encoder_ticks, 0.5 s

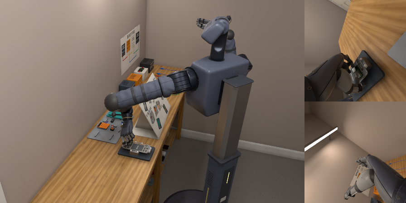R joints 35 34 18 130 48 -69 97, 527 -295 632, 63 77 11, 77 -64 5, 96, tips 15 -12 123, 21 106 124, 4 106 125, -13 107 122, -28 104 102. L joints 55 62 -96 100 -99 98 -21, 281 370 50, -35 -29 -89, 58 -81 3, 21, tips 17 -22 107, 17 -71 108, 6 -44 68, -10 -41 60, -21 -41 54. Torso joints 827. Base. Camera -920 1058 1135, 71 -49 -50, -55 -83 4
2443,2431,2254,3523,2591,1268,3157,96,15,-12,123,21,106,124,4,106,125,-13,107,122,-28,104,102,2672,2756,957,3188,916,3161,1810,21,17,-22,107,17,-71,108,6,-44,68,-10,-41,60,-21,-41,54,827,0,0,2048

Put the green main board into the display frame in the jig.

2443,2431,2254,3523,2591,1268,3157,96,15,-12,123,21,106,124,4,106,125,-13,107,122,-28,104,102,2669,2752,957,3181,914,3157,1807,17,16,-24,106,17,-68,107,6,-44,67,-10,-41,60,-22,-41,53,827,0,0,2048
